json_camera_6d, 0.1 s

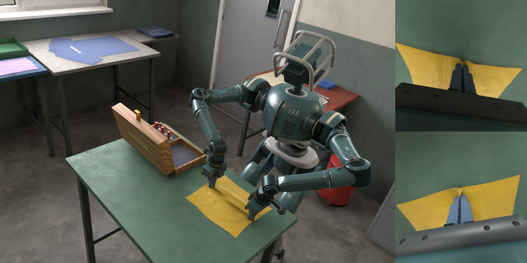R 64 242 1464, -10 84 53, 74 -29 61, 2. L 218 347 1321, -23 73 65, -73 30 -61, 3. Base. Camera 988, 10 -84 -53
{"right": {"position": [0.064, 0.242, 1.464], "rotation": [-0.667, -0.454, 0.591, 0.738, -0.294, 0.608], "gripper": 0.002}, "left": {"position": [0.218, 0.347, 1.321], "rotation": [0.637, 0.616, -0.464, -0.735, 0.303, -0.607], "gripper": 0.003}, "base": [0.000, 0.000, 0.000]}

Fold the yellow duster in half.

{"right": {"position": [0.070, 0.228, 1.461], "rotation": [-0.667, -0.454, 0.591, 0.738, -0.294, 0.607], "gripper": 0.005}, "left": {"position": [0.225, 0.332, 1.316], "rotation": [0.637, 0.615, -0.464, -0.735, 0.304, -0.606], "gripper": 0.004}, "base": [0.000, 0.000, 0.000]}
